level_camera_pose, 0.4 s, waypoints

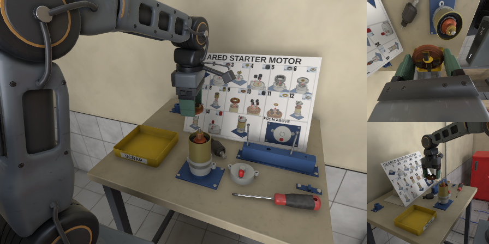R 7 275 547, -1 100 1, -29 0 -96, 65. Base. Camera 471, -3 51 86, 100 6 0
R502569387499600501471500404065 B500500500

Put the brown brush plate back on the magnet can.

R506570371500600500459500409055
